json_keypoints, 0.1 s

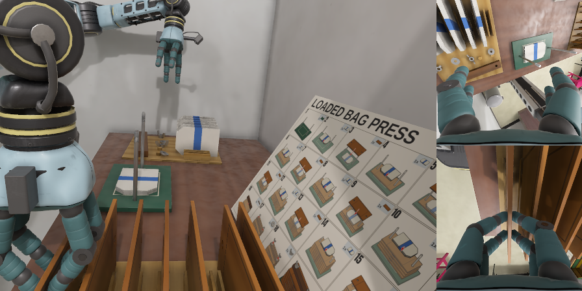R 395 -358 112, 3 1 -100, 100 8 3, 0, tips 19 -7 130, 19 8 130, -19 7 131, -19 -8 130. L 448 358 265, -4 -37 -93, -10 -92 37, 112, tips 19 72 128, 19 -72 128, -19 -72 128, -19 72 128. Base. Camera 517 -639 333, 10 96 -27, 99 -7 10
{"right": {"points": [391.6, -359.1, 232.4, 385.4, -359.2, 112.2, 405.4, -357.7, 112.8], "thumb": [18.6, -7.2, 130.2], "index": [18.6, 8.0, 130.4], "middle": [-18.6, 7.2, 131.1], "ring": [-18.6, -7.9, 130.4]}, "left": {"points": [452.7, 402.0, 376.3, 441.8, 296.8, 289.4, 454.5, 418.5, 240.5], "thumb": [18.7, 71.8, 127.9], "index": [18.6, -71.9, 127.7], "middle": [-18.6, -71.9, 127.9], "ring": [-18.6, 71.7, 127.8]}, "base": [0.0, 0.0, 0.000]}

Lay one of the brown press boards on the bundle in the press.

{"right": {"points": [390.4, -359.5, 271.9, 384.3, -359.5, 151.7, 404.2, -358.0, 152.3], "thumb": [18.6, 22.0, 108.9], "index": [18.6, -32.8, 94.9], "middle": [-18.6, -34.6, 93.1], "ring": [-18.6, 32.7, 95.0]}, "left": {"points": [452.6, 402.3, 376.3, 441.7, 297.0, 289.5, 454.3, 418.6, 240.4], "thumb": [18.9, 71.5, 127.8], "index": [18.6, -71.9, 127.1], "middle": [-18.6, -71.9, 127.3], "ring": [-18.6, 71.4, 127.5]}}
